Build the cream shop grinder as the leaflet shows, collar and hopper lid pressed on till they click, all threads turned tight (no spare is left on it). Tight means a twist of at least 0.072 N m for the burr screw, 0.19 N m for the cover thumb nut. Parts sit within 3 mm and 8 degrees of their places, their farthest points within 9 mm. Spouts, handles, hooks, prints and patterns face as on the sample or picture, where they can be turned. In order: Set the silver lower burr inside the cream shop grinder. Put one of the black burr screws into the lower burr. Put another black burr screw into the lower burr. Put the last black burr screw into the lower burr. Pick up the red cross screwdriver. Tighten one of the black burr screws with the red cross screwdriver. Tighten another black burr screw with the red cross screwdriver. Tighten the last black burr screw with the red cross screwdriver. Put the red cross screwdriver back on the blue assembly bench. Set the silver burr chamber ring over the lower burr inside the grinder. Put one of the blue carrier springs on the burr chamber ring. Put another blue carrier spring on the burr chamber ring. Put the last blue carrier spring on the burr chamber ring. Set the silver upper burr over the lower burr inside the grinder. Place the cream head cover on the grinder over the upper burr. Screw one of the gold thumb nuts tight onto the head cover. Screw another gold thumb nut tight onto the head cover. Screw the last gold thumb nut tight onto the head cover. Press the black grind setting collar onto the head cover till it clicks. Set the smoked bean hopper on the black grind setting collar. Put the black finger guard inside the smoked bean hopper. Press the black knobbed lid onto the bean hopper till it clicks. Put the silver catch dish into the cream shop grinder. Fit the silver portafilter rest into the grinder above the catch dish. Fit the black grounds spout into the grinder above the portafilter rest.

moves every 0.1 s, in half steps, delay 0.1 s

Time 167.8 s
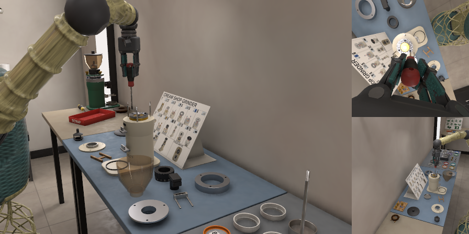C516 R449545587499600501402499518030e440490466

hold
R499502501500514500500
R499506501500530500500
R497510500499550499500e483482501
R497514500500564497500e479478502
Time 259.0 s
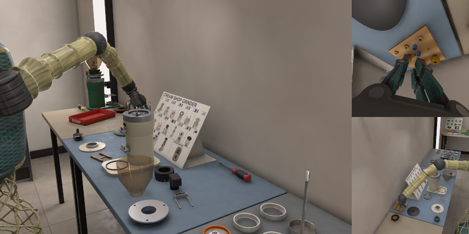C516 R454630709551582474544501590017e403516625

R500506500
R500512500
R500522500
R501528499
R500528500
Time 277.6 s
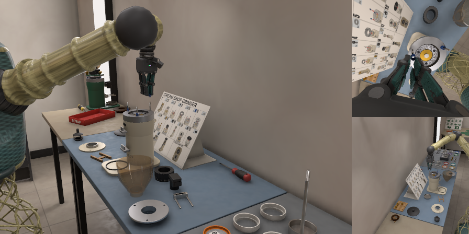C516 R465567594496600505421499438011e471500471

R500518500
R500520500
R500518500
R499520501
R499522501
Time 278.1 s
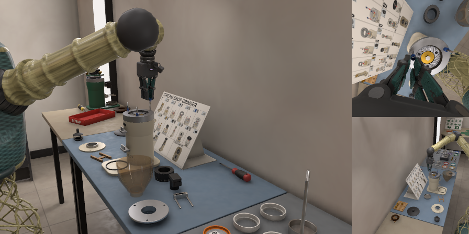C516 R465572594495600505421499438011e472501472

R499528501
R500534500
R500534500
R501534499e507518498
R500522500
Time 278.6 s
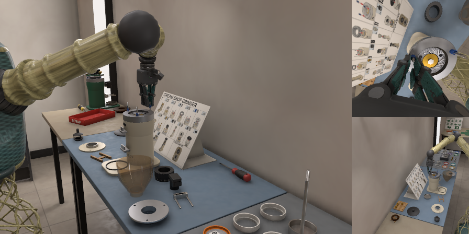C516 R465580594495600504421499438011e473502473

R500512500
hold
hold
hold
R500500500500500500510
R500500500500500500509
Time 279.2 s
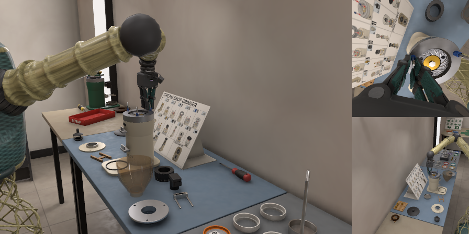C516 R465583594495600505421499438011e473505473

hold
R499498501
R499494501
R497488500
R497478500
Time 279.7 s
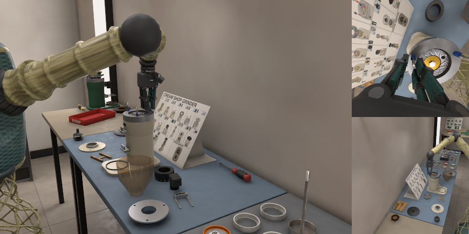C516 R465582594495600505421499438020e473504473

R499466501
R499460501
R497458500
R500464500
R500476500
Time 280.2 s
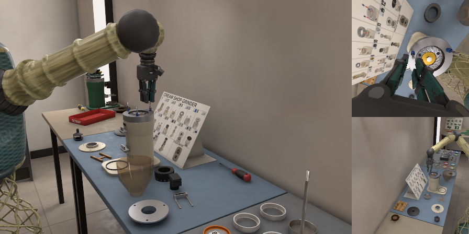C516 R465573594495600505421499438020e472501472

R499486501
hold
hold
hold
R500486500
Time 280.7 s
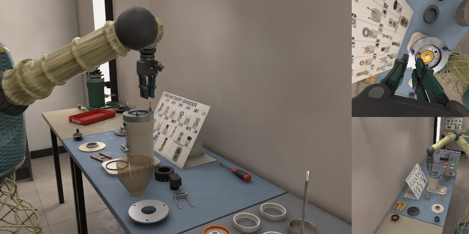C516 R465570594495600505421499438020e471500472

R500470500e498500496
R497464500
R497468500
R499480501
hold
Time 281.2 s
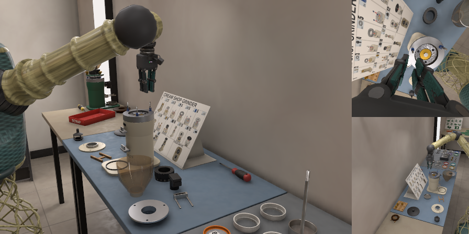C516 R465563594495600505421499438020e470499471

hold
hold
B500500493
B500500481
B500500467
R500498494 B500500455
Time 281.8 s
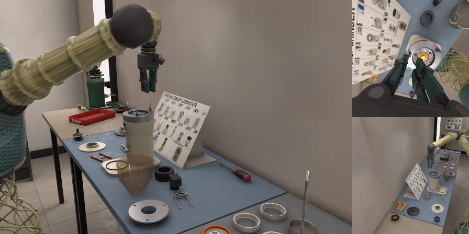C516 R467562588496600505419499441020e469498467

B500500445
B500500437
R499500499 B500500431
B500500427
B500500426
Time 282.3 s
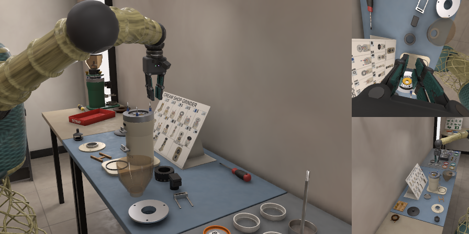C516 R477563547497600506408499462020e451499432

B500500428
B500500434
B500500441
R499498504 B500500450
B500500462
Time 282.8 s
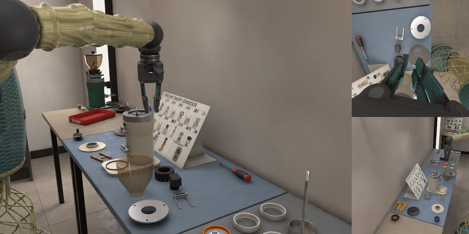C516 R475562503498600507401499486020e420499396

B500500474
R500500506 B500500487
R502500507 B495500497
B483500501
B469500501
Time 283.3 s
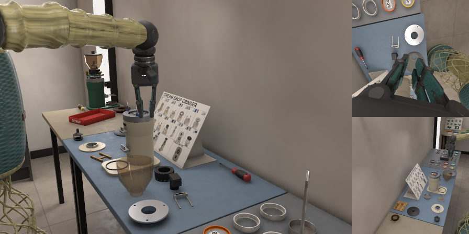C516 R473563492498600506400499493020e408499387

B457500500
B448500500
B444500501
B444500501
B449500500
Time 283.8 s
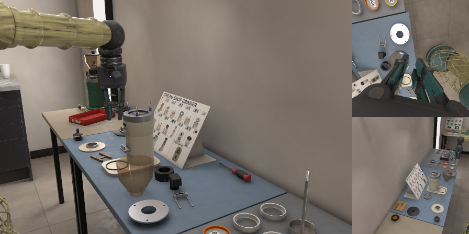C516 R446562484499600506400499493020e385498380

B457500500
B469500500
B484500500
hold
hold
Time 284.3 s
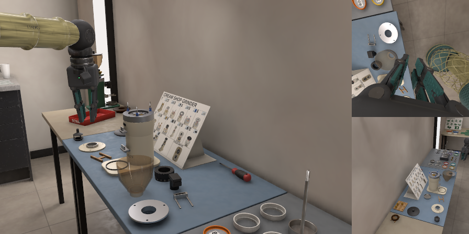C516 R430562479499600507400500493020e366499374

hold
hold
hold
hold
hold
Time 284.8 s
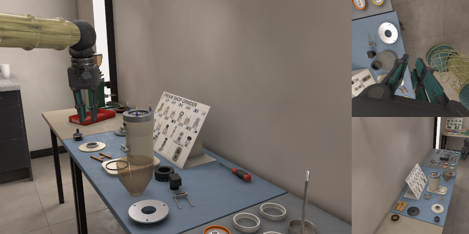C516 R430562479499600506400499493020e366498374

hold
hold
R501500501
R511510499501504499500
R524522497501506499504
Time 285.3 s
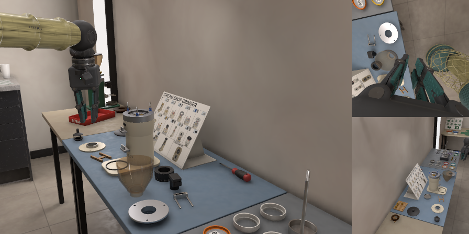C516 R431563479499600507400499493020e366498374

R539544495504512498500
R552562493508518497506
R560574490510520495500
R563578490510520495504e523532502
R563580493508520494500e526534504
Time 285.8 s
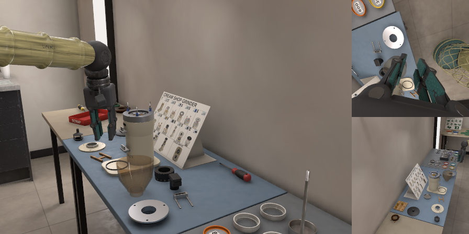C516 R442576477502599512400501506029e370502375

R563578493510520495504
R563578493510520495500
R563580493510522495504
R563580493511522497500e527532511
R565580491511520497505e529536513
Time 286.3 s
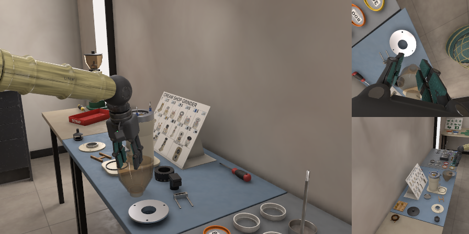C516 R462600475508598520404502528041e378510378

R565578491511520497500e529534516
R565578491511522497504e531532520
R562576491510520495500e529532518
R555568493510518495500e528534517
R542550495508514497503
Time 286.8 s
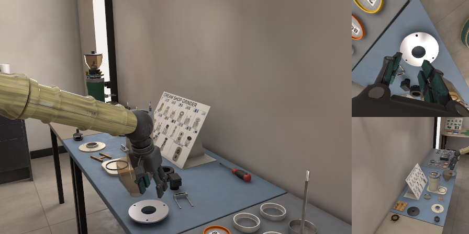C516 R480622472514595527411500545051e387519384

R527532497506510497500
R511514499
hold
R499498501500500500500
hold
hold
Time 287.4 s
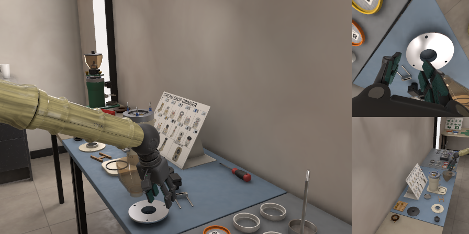C516 R485628472517594530414499551054e390523386

hold
Re505474515
Re510446533
Re511434542
Re511438545
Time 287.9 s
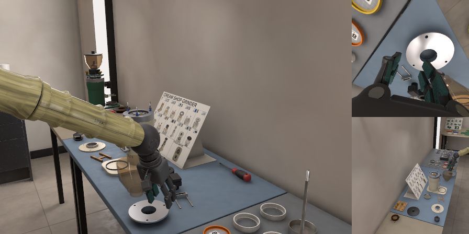C516 R485628472517594530414499551054e391517389

Re511440548
Re511442550
Re512448552
Re511452553
R499498501e510454555
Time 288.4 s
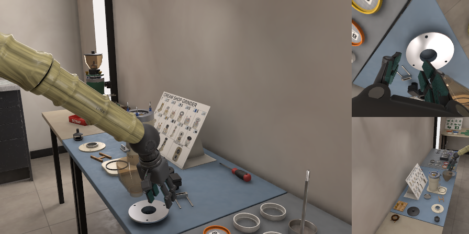C516 R485628472517594530414499551054e394502402

Re510460555
Re510464552
Re510468552
Re510470552
Re508472551
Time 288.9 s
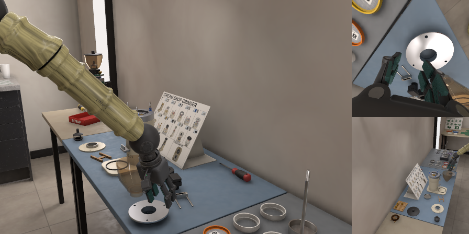C516 R485628472517594530414499551054e396491417

Re508476551
Re505478551
Re507480552
Re508482551
Re508484551
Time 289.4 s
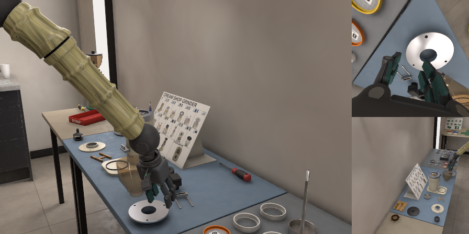C516 R485628472517594530414499551054e398484430

Re507486552
Re505488554
Re505490551
hold
hold
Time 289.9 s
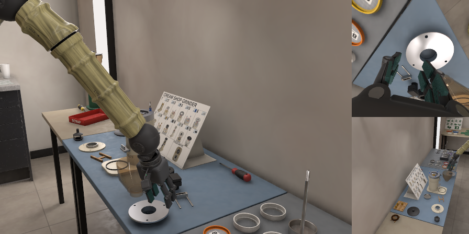C516 R485628472517594530414500551054e400480444

hold
R500506500
R499514501
R499524501
R497532500
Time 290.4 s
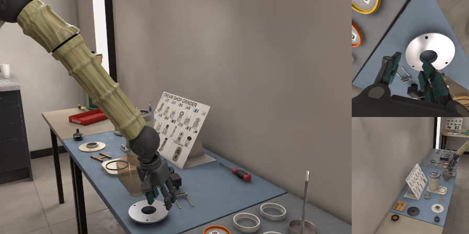C516 R485630472517594530414500551054e400481445

R497536500
R499530501
R499518501
R499510501
hold
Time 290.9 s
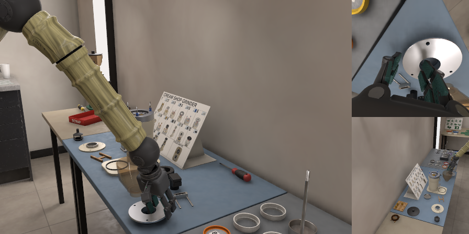C516 R484638472517594530414499551054e403487443

R500500500
R500498500501498501460
R500498500501498501460
R500500500500500500460
R499500501500500500490
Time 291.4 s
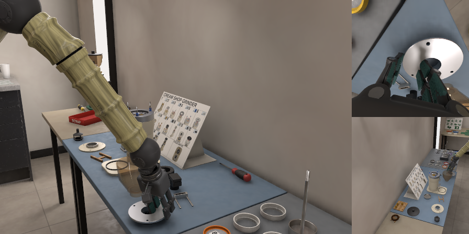C516 R484639472516594530413499550043e404488442

R499500501500500500490
R499500501500500500490
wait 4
R500496500
R500492500
R500480500
R499468501e491478513
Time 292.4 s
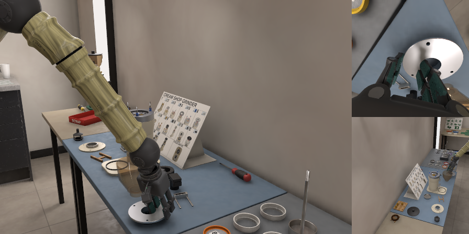C516 R484638472517594530413499550043e404487442

R497460503e487472515
R497458503
R499466499
R499478499
R499488501
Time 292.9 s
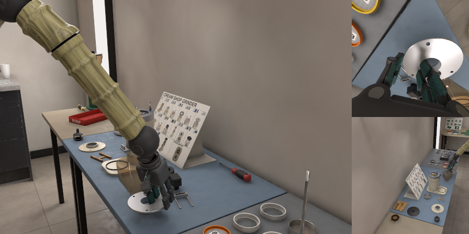C516 R484629472517594530413499550043e400481444

hold
hold
hold
R499480501
R497460506
R495432512
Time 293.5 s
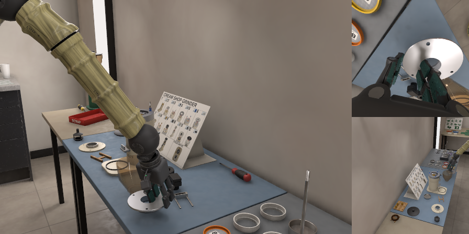C516 R484628472517594530413499550043e399480445

R494412516
R494400522
R492402530e459442539
R488414549500500503500
R485426567
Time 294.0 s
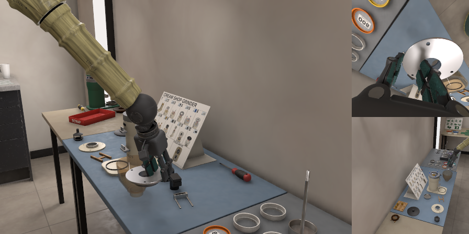C516 R483605477517594530413499550043e389465451

R481436580
R477440585
R477440587
R477440587e463466564
R477440587e462468566
